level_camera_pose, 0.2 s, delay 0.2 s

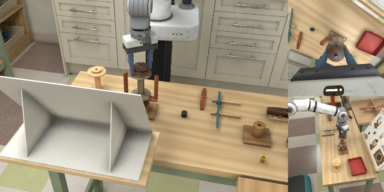R -14 624 978, 0 100 0, -94 0 -33, 55. Camera 830, 0 61 79, 100 0 0
R496656494500600500406500467055

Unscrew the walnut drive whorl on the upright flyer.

R496656494499600499464499407045
